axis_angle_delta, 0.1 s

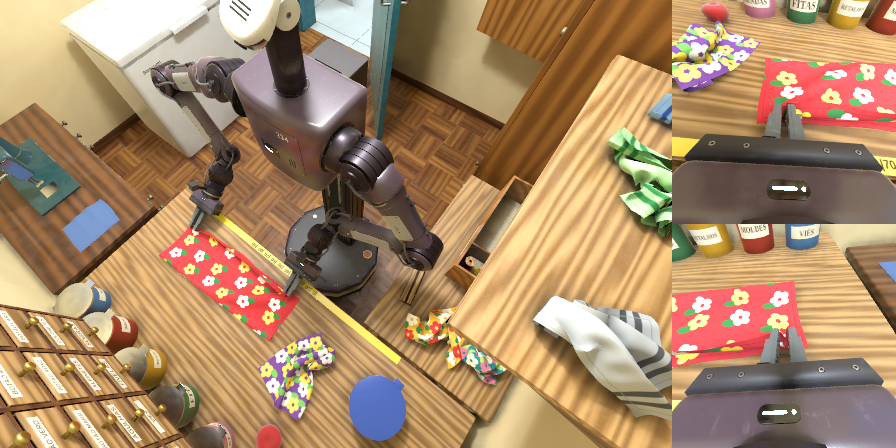R 404 -268 869, 88 4 -47, 4 -100 0, 12. L 368 158 868, 88 3 -47, 4 -100 0, 7. Base. Camera 424 449 1879, -30 -29 -91, -63 78 -4

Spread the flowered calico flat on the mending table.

right position: -0.1 -0.7 0.0; gripper: 3.6
left position: -0.3 0.7 0.0; rotation: 0.58 0.81 0.00 0.1; gripper: 3.6
base: 0.0 0.0 0.0
